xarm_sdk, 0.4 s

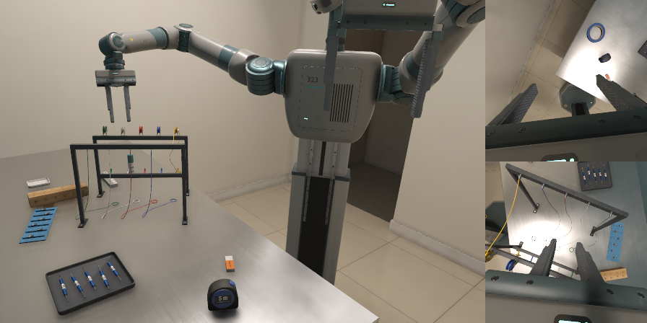R 275 -691 329, 30 23 -92, 58 -81 -2, 42. L 709 76 513, 0 0 -100, 0 -100 0, 128. Base. Camera 1322 16 617, -91 -23 -34, -26 97 3
right.set_servo_cartesian([275.2, -690.9, 328.6, -179.0, -22.4, 35.1])
right.set_gripper_position(278)
left.set_servo_cartesian([709.1, 75.8, 512.9, -179.9, 0.1, 0.0])
left.set_gripper_position(850)
base.move(0.0, 0.0, 0.0)

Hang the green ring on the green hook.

right.set_servo_cartesian([293.4, -732.9, 256.9, -178.5, -9.7, 20.9])
left.set_servo_cartesian([709.7, 75.8, 512.7, -180.0, 0.1, 0.1])
